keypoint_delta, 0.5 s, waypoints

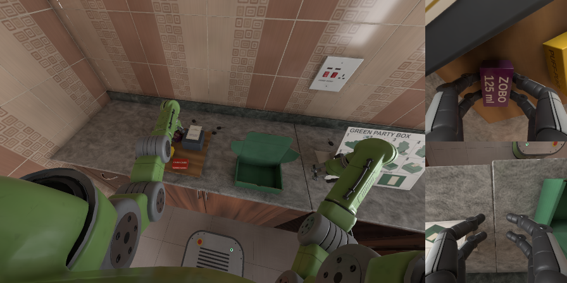R 499 609 271, 3 99 13, -98 0 20, 35, tips 18 -26 147, 18 25 147, -18 26 146, -18 -25 146. L -248 714 601, -13 99 10, -63 0 -78, 42, tips 19 29 146, 18 -29 146, -18 -29 146, -18 29 146. Base. Head 12 52. Camera 1632, 0 79 61, 100 0 0

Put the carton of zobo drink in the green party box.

R501500500504501498495501500t500500500i500501500m500500500r500500500 L501411498510499512492499490t500485495i500524492m500523493r500477493 B500500500
